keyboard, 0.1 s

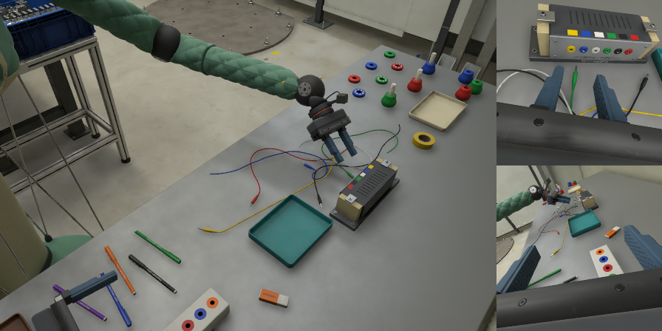R -188 589 287, 76 13 64, 62 13 -77, 110. L 274 715 789, 47 53 -71, -83 0 -55, 40. Camera 774, 1 69 72, 100 -1 0

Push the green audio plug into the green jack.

L> d1 f2 s2 x22
